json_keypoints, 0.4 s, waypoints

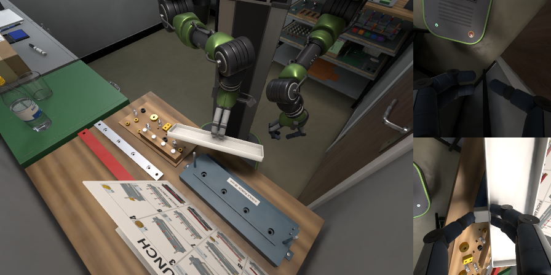R 359 20 101, 52 0 -85, 85 5 52, 20, tips 0 -19 144, 12 19 146, -12 19 146. L 208 240 -27, 0 0 -100, -15 99 0, 20, tips 0 19 129, 12 -17 130, -12 -17 130. Base. Camera 733 97 604, -55 -17 -82, -33 95 2
{"right": {"points": [296.0, 19.4, 202.8, 341.7, 18.7, 90.0, 376.0, 20.8, 111.1], "thumb": [0.0, -18.7, 144.2], "index": [11.5, 18.8, 146.3], "middle": [-11.5, 18.8, 146.3]}, "left": {"points": [208.2, 239.9, 93.1, 205.5, 259.3, -27.0, 211.3, 220.1, -26.9], "thumb": [0.0, 19.3, 129.1], "index": [11.5, -17.4, 130.4], "middle": [-11.5, -17.4, 130.4]}, "base": [0.0, 0.0, 0.000]}

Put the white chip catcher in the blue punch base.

{"right": {"points": [344.4, 132.3, 203.4, 357.8, 127.1, 83.6, 381.8, 120.4, 89.3], "thumb": [0.0, 9.4, 130.2], "index": [11.5, -5.1, 135.3], "middle": [-11.5, -5.2, 135.3]}, "left": {"points": [208.3, 240.6, 92.9, 205.5, 259.8, -27.2, 211.4, 220.5, -27.1], "thumb": [0.0, 18.6, 128.8], "index": [11.5, -17.3, 130.3], "middle": [-11.5, -17.3, 130.3]}, "base": [0.0, 0.2, 0.000]}
